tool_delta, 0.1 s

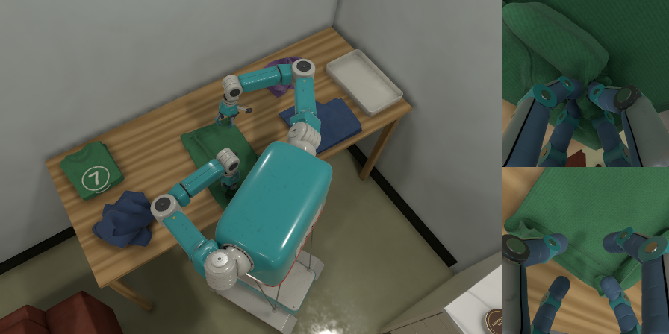R -111 1460 1008, -17 98 -10, -84 -20 -51, 44, tips 0 -28 123, 28 0 123, 0 29 123, -29 0 123. L -87 1524 729, 0 100 0, 85 0 53, 2, tips 0 8 124, 10 0 124, 0 -8 125, -8 0 125. Base. Camera 2351, 0 88 47, 100 0 0

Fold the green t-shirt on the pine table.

R500500500500500500499t500500500i500500500m500499500r500500500 L499493504500500500498t500465469i456500452m500543447r548500446 B500500500
